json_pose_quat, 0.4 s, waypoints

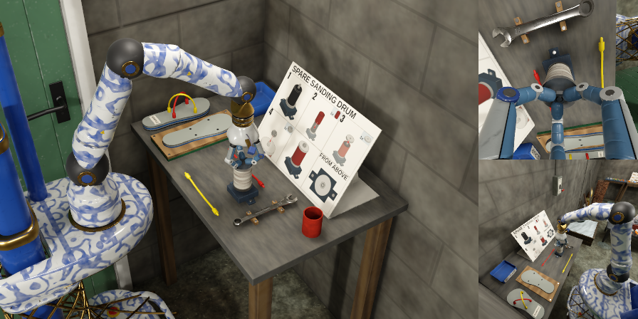R 476 -113 119, 1 0 -100, -69 73 -1, 12, tips 0 -13 132, 14 8 132, -12 5 132. Base. Camera -240 -1244 1248, 41 65 -64, 85 -53 0
{"arm": {"position": [0.476, -0.113, 0.119], "rotation": [0.004, -0.369, 0.929, -0.003], "gripper": 0.012, "thumb": [0.000, -0.013, 0.132], "index": [0.014, 0.008, 0.132], "middle": [-0.012, 0.005, 0.132]}, "base": [0.000, 0.000, 0.000]}

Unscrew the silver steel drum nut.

{"arm": {"position": [0.477, -0.113, 0.118], "rotation": [0.004, -0.368, 0.930, -0.003], "gripper": 0.000, "thumb": [0.000, -0.001, 0.123], "index": [0.001, -0.002, 0.121], "middle": [0.006, -0.001, 0.118]}}
